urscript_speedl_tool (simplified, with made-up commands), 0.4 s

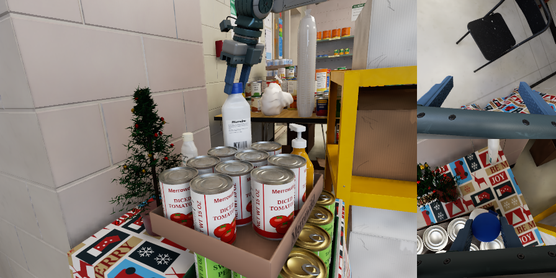R 70 33 658, -23 93 27, 76 -1 66, 43. L 88 -22 -298, -56 82 -3, -52 -33 79, 110. Camera 430, -2 25 97, 100 8 0

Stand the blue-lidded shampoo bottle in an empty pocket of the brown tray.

right: speedl(in_tool([-0.046, -0.020, 0.046, 0.02, 0.02, -0.02]), a=5)
right: rq_move(168)
left: speedl(in_tool([0.000, 0.000, 0.000, 0.00, 0.00, 0.00]), a=5)
left: rq_move(0)
